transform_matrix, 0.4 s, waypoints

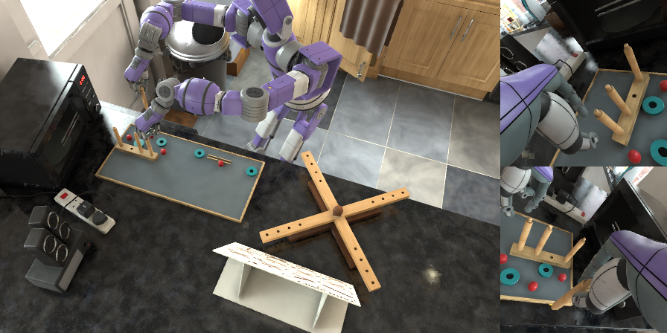R 560 -212 201, 1 0 -100, 99 17 1, 3, tips 15 33 124, 16 58 126, 7 45 63, -10 43 55. L 638 -37 160, -1 0 -100, -99 15 1, 15, tips 15 -24 124, 16 -64 125, 6 -44 74, -10 -40 66. Base. Camera 959 927 1345, -36 -43 -82, -78 63 1
right matrix: -0.171 0.985 0.011 0.560 0.985 0.171 0.002 -0.212 0.000 0.011 -1.000 0.201; gripper: 0.003; thumb: 0.015 0.033 0.124; index: 0.016 0.058 0.126; middle: 0.007 0.045 0.063; ring: -0.010 0.043 0.055
left matrix: -0.152 -0.988 -0.006 0.638 -0.988 0.152 0.002 -0.037 -0.001 0.006 -1.000 0.160; gripper: 0.015; thumb: 0.015 -0.024 0.124; index: 0.016 -0.064 0.125; middle: 0.006 -0.044 0.074; ring: -0.010 -0.040 0.066
base: 0.000 0.000 0.000

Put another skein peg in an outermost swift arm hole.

right matrix: -0.172 0.985 0.003 0.538 0.985 0.172 0.003 -0.224 0.003 0.003 -1.000 0.193; gripper: 0.000; thumb: 0.016 0.044 0.121; index: 0.017 0.048 0.122; ring: -0.010 0.043 0.056
left matrix: -0.150 -0.989 0.004 0.648 -0.989 0.150 -0.001 -0.056 0.000 -0.004 -1.000 0.157; gripper: 0.000; thumb: 0.015 -0.027 0.124; index: 0.015 -0.067 0.125; middle: 0.006 -0.044 0.075
